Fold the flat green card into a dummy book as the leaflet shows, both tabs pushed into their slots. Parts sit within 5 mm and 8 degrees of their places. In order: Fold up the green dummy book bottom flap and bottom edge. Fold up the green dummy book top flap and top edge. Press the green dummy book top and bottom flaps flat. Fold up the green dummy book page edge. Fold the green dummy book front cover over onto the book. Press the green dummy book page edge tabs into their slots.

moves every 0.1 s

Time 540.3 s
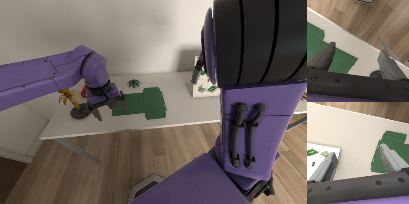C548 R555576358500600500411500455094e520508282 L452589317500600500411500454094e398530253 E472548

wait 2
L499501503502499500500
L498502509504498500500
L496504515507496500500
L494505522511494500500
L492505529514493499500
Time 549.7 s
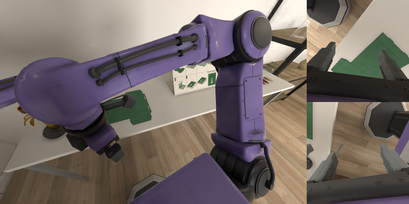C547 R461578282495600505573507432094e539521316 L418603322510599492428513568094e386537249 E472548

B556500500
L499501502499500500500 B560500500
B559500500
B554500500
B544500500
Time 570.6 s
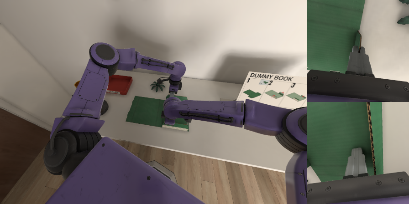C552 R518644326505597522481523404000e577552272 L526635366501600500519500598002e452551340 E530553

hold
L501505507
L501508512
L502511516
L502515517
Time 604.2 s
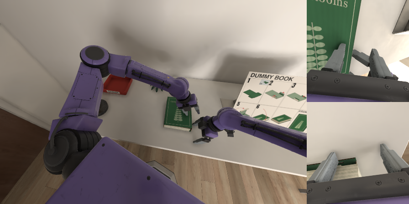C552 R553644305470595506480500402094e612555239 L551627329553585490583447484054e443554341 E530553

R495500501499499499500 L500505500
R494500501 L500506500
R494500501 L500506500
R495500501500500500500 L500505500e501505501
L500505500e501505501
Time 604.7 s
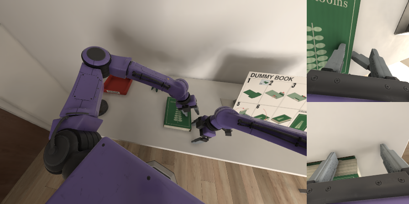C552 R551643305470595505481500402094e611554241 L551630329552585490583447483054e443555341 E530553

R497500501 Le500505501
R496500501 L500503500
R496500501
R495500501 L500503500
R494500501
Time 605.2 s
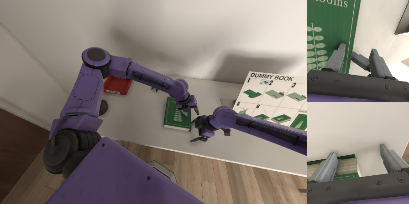C552 R549643306470595506481500402094e610554242 L551630329552585490583447483054e443556341 E530553

R494500501
L501503500
hold
L501505499
R501500500 L501506499
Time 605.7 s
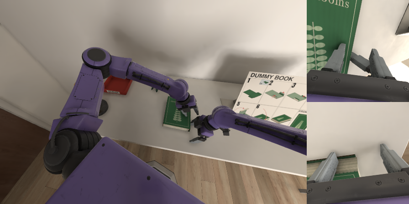C552 R548643306471595506480500402094e610554243 L551630329552585491583447483054e443556341 E530553

R502500500
R504500499
R509500499 L501499499
R512500498 L501494499
R510500498 L501494499
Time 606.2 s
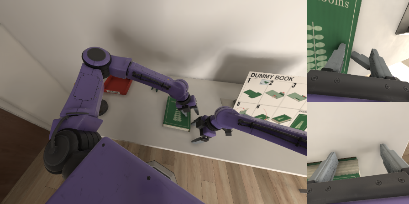C553 R551643305470595506481500402094e611554241 L551630329552585490583447483054e443555341 E530553

hold
L500497500
hold
hold
hold
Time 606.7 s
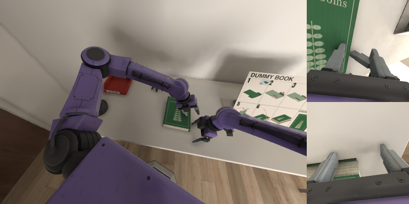C553 R552643305470595505481500402094e611554240 L551629329553585490583447484054e443555341 E530553

R502492500 L496489501500500503500
R503483499 L492479501501500506500
R505470498 L485468501502500508500
R505461496e504486482 L478464499502500508520
R505455494 L470464497502500509500
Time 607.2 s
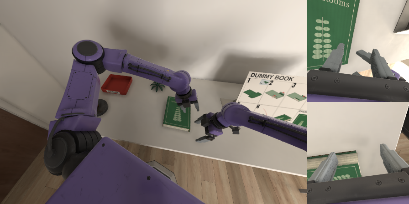C552 R554633304470595506481500402094e612550236 L546618329545589492587454483073e441549339 E530553

R502454493 L466466496502500509535
R500459493 L467472495502500509500
R498466493 L472478496501500509500e484486492
R499479495 L482487497e491493496
L491494498500500504500e497498499
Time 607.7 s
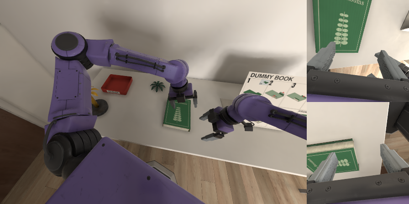C552 R554619301470595506481500402094e612544229 L534608328535593494592464482094e433542335 E530553

hold
hold
hold
L500500500
hold
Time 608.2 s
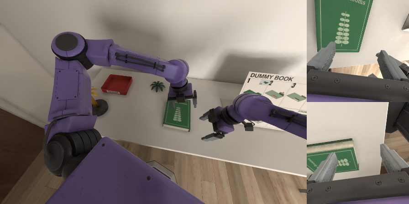C552 R554619301470595506481500402094e612544229 L534608328534594494592465482094e432542335 E530553

hold
hold
hold
hold
hold
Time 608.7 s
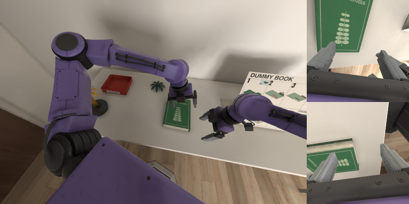C553 R554619301470595505481500402094e612544229 L534609328534594494592465482094e432542335 E530553

done
